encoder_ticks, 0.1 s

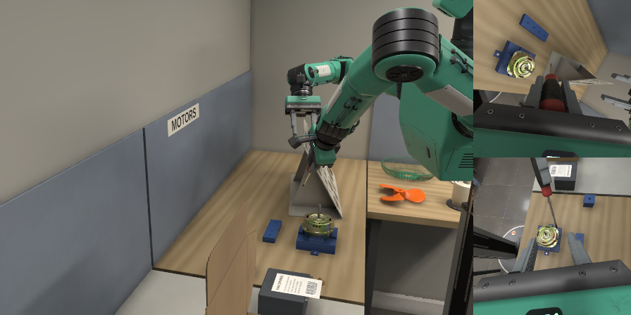R joints 83 70 -81 130 -66 58 -37, 434 -172 1184, 0 67 -74, 100 0 0, 50. L joints 122 31 -131 131 -103 16 -67, 436 2 1140, 12 -65 -75, 9 -74 66, 29. Torso joints 771. Base. Camera 659 1187 1563, -1 -95 -32, -100 1 0
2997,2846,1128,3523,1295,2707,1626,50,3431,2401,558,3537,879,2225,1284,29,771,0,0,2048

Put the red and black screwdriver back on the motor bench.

2997,2810,1118,3529,1261,2686,1671,50,3440,2411,525,3517,1080,2167,1027,0,771,0,0,2048
